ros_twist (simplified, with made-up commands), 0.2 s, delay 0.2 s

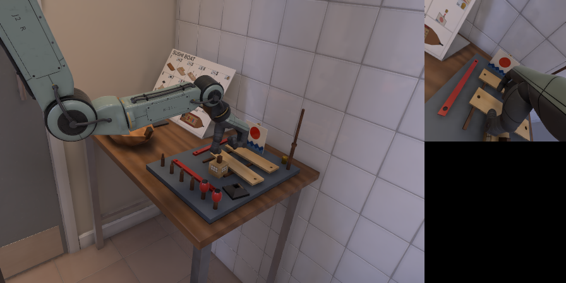R 637 105 900, 0 0 -100, 96 27 0, 33, tips 21 20 132, 21 92 134, 8 53 90, -13 48 80. Base. Camera 230 -644 1372, 37 80 -46, 92 -37 10

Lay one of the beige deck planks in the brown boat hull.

twist: {linear: {x: -0.002, y: 0.000, z: -0.015}, angular: {x: 0.00, y: 0.00, z: 0.00}}
gripper: {position: 0.032}
thumb: {thumb_x: 0.000, thumb_y: 0.000, thumb_z: 0.000}
index: {index_x: 0.000, index_y: 0.000, index_z: 0.000}
middle: {middle_x: 0.000, middle_y: 0.000, middle_z: 0.000}
ring: {ring_x: 0.000, ring_y: 0.000, ring_z: 0.000}
cmd_vel: {linear: {x: 0.000, y: 0.000}, angular: {z: 0.00}}
